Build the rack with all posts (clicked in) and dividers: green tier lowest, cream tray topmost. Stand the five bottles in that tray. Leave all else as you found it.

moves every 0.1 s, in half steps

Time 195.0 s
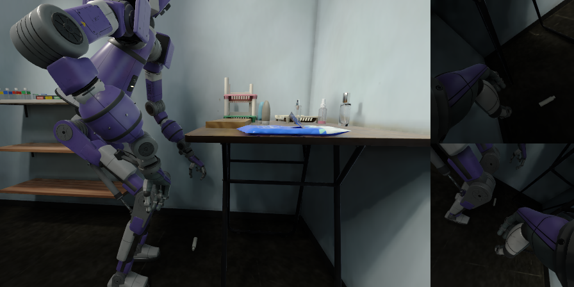C510 R450576397491597476532526591024t515527624i524567625m507566625r490540566e419463353 L471601544487599501401487505048t515485624i524422625m506422625r490460566e408491555

R500544500e503542501 L500544500e503542497
R500546500e503544501 L500544500e503542497
R502542499e503542501 L502542499e501542497
R502540499e504540498 L502540499e501540497
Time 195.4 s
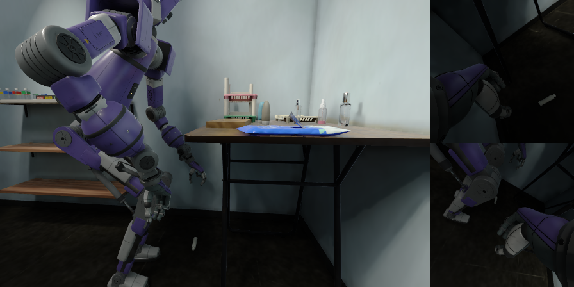C510 R450585397491597476532526591024t515527624i524567625m507566625r490540566e420472353 L471611544487599501401487505048t515485624i524422625m506422625r490460566e409500554

R500544500e504542500 L502544499e503542497
R500542500e504542500 L500544500e501542497
R500544500e503542501 L500544500e501542497
R500542500e504542498 L500542500e499542498
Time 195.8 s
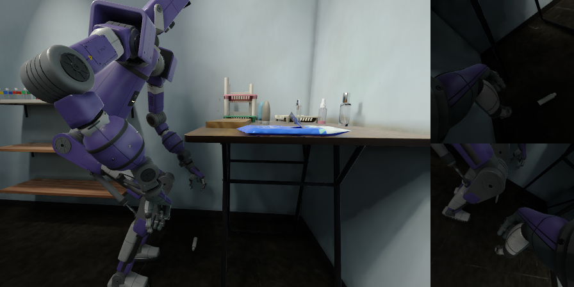C510 R450594397491597476532526591024t515527624i524567625m507566625r490540566e420481353 L471620544487599501401487505048t515485624i524422625m506422625r490460566e409508554

R500544500e504542500 L501542502e501542497
R502544499e504542500 L500544500e503542497
R502542499e504542500 L502544499e504542498
R500542500e504540498 L500542500e500542500
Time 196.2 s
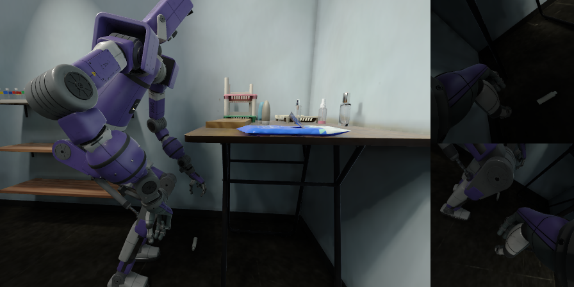C510 R450603397491597476532526591024t515527624i524567625m507566625r490540566e421489353 L471629544487599501401487506048t515485624i524422625m506422625r490460566e410517553

R498544501e504542498 L501542502e500544500
R500542500e506540498 L501542502e499542498
R502544499e506542498 L502544499e501544497
R504542498e506542498 L502542499e499544498
